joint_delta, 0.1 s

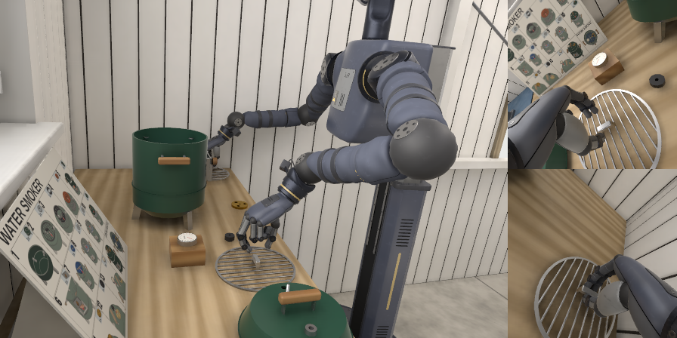R joints 0 53 -11 97 52 -48 2, 494 -404 785, 0 1 -100, 98 18 0, 7, tips 15 36 124, 23 58 125, 7 58 125, -10 42 56, -22 42 51. L joints 46 72 -95 136 5 -72 100, 358 272 815, 0 0 -100, -97 -23 0, 35, tips 15 -22 124, 23 -71 125, 6 -72 125, -10 -40 66, -21 -39 59. Torso joints 717. Base. Camera 474 1062 1251, -11 -95 -30, -99 9 8

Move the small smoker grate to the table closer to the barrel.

R565489480505489446519493t502518494i499492497m499491496r500500501l500500500 L500500500499501502499501t500500500i500501500m500500500r500500499l500500500 B500500500
